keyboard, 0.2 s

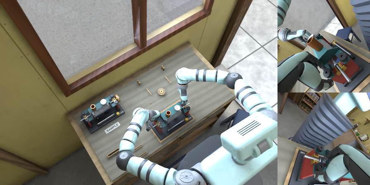R 247 1458 638, -1 100 0, 5 0 -100, 15, tips 13 20 104, 13 59 105, 5 36 60. L 65 1460 521, -1 100 -1, -83 -2 -56, 15, tips 12 -20 104, 13 -59 105, 5 -36 61. Base. Camera 1609, -2 90 44, 100 3 0

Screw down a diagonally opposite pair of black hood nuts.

R> q20 L> s1 q19
